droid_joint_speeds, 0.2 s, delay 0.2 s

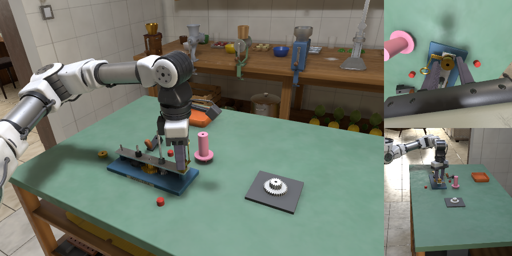R joints -21 99 75 118 75 99 -28, 560 -259 72, 1 0 -100, -95 -32 -1, 35. Torso joints 568. Base. Camera 51 -495 458, 82 33 -47, 34 -94 -6

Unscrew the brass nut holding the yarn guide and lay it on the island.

[0.00, 0.00, 0.00, 0.00, 0.00, 0.00, 0.00, 1.00, 0.000, 0.000, 0.000, 0.00]
